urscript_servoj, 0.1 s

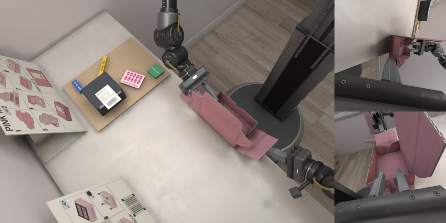R joints 36 39 -85 78 -21 30 24, 407 -114 54, 1 92 -39, 100 0 1, 28. L joints 43 45 -102 88 -4 21 115, 398 143 54, 9 -87 -49, -14 -50 86, 0. Torso joints 930. Base. Camera 742 107 864, -22 -34 -91, -74 67 -7
servoj([0.6288, 0.6831, -1.4819, 1.3686, -0.3618, 0.5262, 0.4249]) # right
rq_move(191) # right
servoj([0.7577, 0.7811, -1.7839, 1.5272, -0.0756, 0.3632, 2.0003]) # left
rq_move(255) # left
set_torso([0.930])
set_base([0.000, 0.000, 0.0000])

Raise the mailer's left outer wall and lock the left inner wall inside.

servoj([0.6299, 0.6750, -1.4890, 1.3511, -0.3701, 0.5215, 0.4264]) # right
rq_move(190) # right
servoj([0.7594, 0.7792, -1.7835, 1.5243, -0.0776, 0.3644, 2.0025]) # left
rq_move(254) # left
